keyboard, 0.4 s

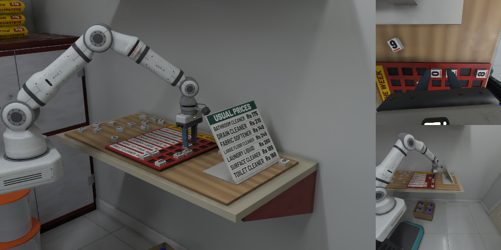R 1 557 1480, 1 100 0, -62 0 -78, 42. Base. Camera 1501, 0 31 95, 100 1 0

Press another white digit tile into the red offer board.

> d79 f1 w29 q10
